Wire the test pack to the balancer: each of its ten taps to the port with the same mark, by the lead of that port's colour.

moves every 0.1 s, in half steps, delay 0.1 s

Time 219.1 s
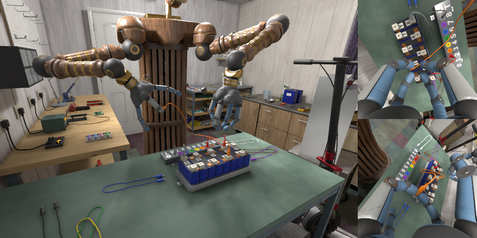C519 R482560453567571522533498406006t500488662i615500677m500513662r385500677e337509475 L548570436483598493426491567029t500524679i524500679m501476678r475500679e629459507

L448488548477556523500e542548540
L448488548473556521500
L448486548469556519500
L448486548467554520500e534558538
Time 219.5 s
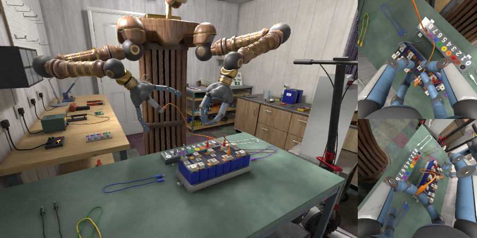C519 R482560453567571522533498406006t500488662i615500677m500513662r385500677e337510475 L535567445464592487463498593029t500524679i524500679m501476678r475500679e637468516

L448488548465552520500e530556537
L448490548463550518500
R504502504 L448488546461546516500
R522522509 L454488542463540514500
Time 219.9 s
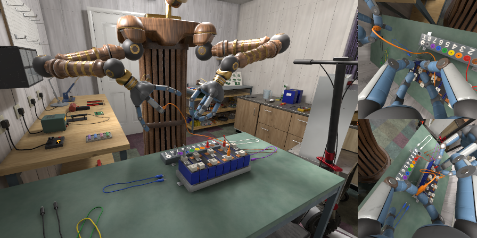C519 R482560453567571522533498406006t500488662i615500677m500513662r385500677e337509475 L522564455446582481502523597029t500524679i524500679m501476678r475500679e644479525

R541542514 L462490536467534512500
R553554518 L473494527476524509500
R559556519 L483496519486516507500
R561542521e542530452 L490498508492508504500
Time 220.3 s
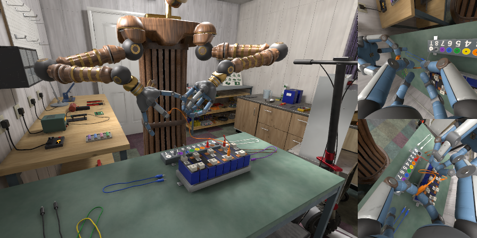C519 R489568455567571522533498406006t500488662i615500677m500513662r385500677e342515469 L513562462435572478523547585029t500524679i524500679m501476678r475500679e646489530

R557520523500502500500e544518452 Le500500498
R551494522e540506454 L500498504
R543472518
R537464516
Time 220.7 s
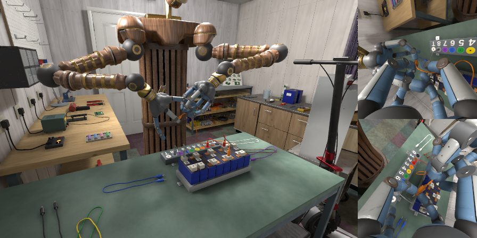C519 R502573460567571522533499406006t500488662i615500677m500513662r385500677e352519459 L512562463433570477525551583029t500524679i524500679m501476678r475500679e647490531

R533466514
R518478509
hold
hold
